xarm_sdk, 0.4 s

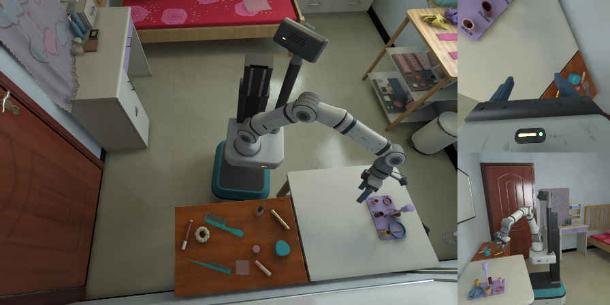R 385 497 199, 42 -15 -90, 79 -42 44, 86. Base. Camera 739 -78 1194, -44 -2 -90, -9 100 2
arm.set_servo_cartesian([384.8, 496.6, 198.7, 153.8, -3.5, 63.4])
arm.set_gripper_position(664)
base.move(0.0, 0.0, 0.0)

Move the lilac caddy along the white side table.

arm.set_servo_cartesian([396.8, 614.3, 208.2, 168.4, -29.2, 45.5])
arm.set_gripper_position(405)
